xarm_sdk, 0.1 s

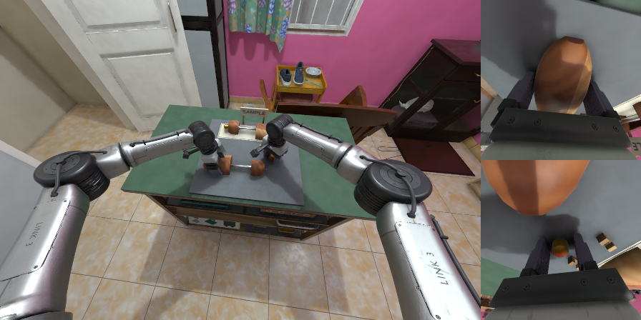R 649 -79 27, 0 0 -100, 64 76 0, 44. L 584 140 31, 0 -25 -97, 100 0 0, 83. Camera 231 9 594, 56 7 -83, 12 -99 0
right.set_servo_cartesian([648.9, -79.1, 26.8, -179.8, -0.1, 139.9])
right.set_gripper_position(397)
left.set_servo_cartesian([583.6, 140.3, 31.0, -180.0, 14.3, 89.8])
left.set_gripper_position(749)

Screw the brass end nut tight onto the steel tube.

right.set_servo_cartesian([647.9, -79.2, 27.8, -179.8, 0.0, 139.9])
right.set_gripper_position(35)
left.set_servo_cartesian([582.7, 140.6, 27.2, -180.0, 13.9, 89.7])
left.set_gripper_position(391)
